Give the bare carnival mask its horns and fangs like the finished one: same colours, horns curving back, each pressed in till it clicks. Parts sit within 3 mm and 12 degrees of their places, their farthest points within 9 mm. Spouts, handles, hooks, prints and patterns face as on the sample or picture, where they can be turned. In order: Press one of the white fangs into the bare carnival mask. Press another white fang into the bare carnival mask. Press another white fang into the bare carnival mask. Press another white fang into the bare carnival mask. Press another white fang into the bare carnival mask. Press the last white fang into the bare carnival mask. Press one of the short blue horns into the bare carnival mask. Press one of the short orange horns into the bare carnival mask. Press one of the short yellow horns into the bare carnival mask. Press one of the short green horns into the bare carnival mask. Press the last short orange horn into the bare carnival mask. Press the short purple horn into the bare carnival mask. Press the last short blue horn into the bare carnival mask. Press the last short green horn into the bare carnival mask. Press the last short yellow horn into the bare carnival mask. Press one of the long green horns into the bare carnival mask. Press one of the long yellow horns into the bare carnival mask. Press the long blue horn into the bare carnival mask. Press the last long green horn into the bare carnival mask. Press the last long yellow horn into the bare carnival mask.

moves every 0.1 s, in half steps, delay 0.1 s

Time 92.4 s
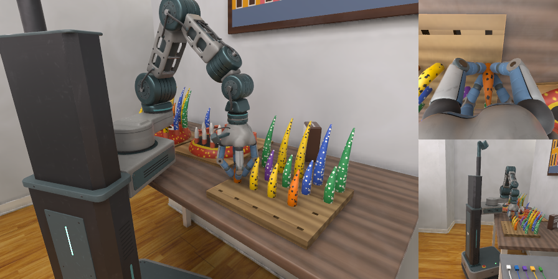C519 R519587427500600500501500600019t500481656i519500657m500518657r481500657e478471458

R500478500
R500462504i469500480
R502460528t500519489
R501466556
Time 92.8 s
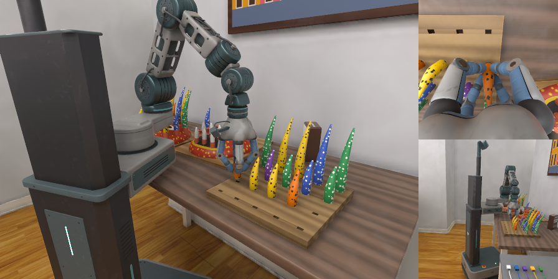C519 R519582428501600500502500600018t500481656i519500657m500518657r482500657e476469460

R500470583
R501474599
R500476606501498503500
R500476606502496501500
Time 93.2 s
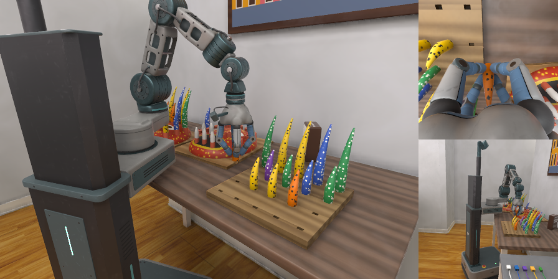C519 R519576447500600500501500600018t500481656i519500657m500518657r482500657e469466470

R502478606
R501478608500496500500
R501478608
R502478606502496501500
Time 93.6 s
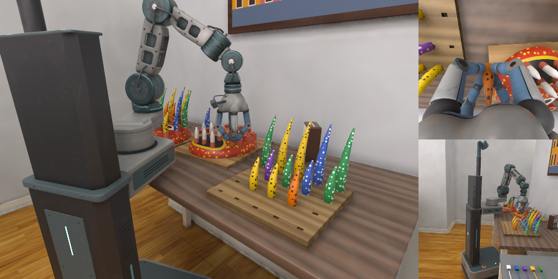C519 R519571470500600499499501600018t500481656i519500657m500518657r482500657e461464478

R502478606
R501478608502496501500
R501478608
R500478606501496498500
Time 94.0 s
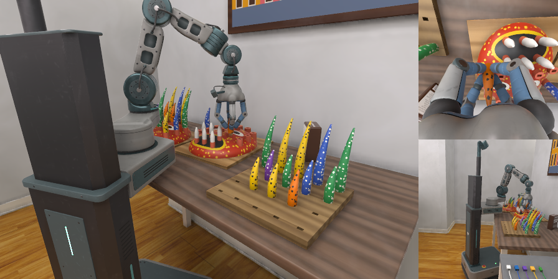C519 R519566494500600500496500600018t500481656i519500657m500518657r482500657e458464485

R502480606
R502480606502498501500
R502482606502496501500
R501484604e511520539
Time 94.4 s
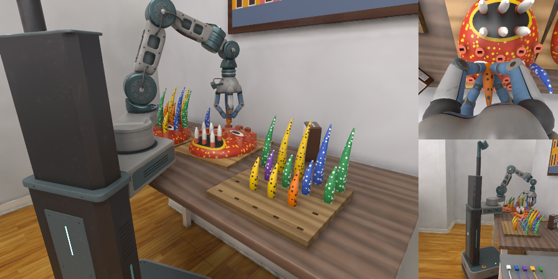C519 R519561517500600499494501600018t500481656i519500657m500518657r482500657e458465491

R499490591504498500500
R499498573506500501500
R503508547
R503512526
